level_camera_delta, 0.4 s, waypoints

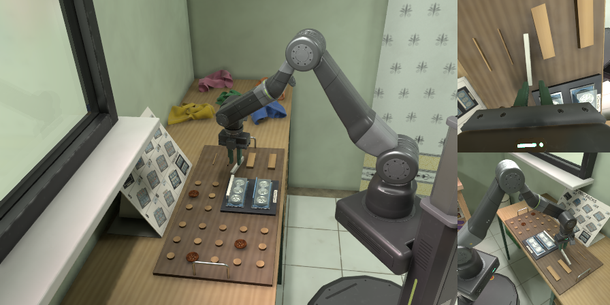R -16 865 1306, 0 100 0, 93 0 -36, 21. Base. Camera 938, -3 53 84, 100 5 0

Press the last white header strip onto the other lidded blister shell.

R507519542500504500500 B500500500
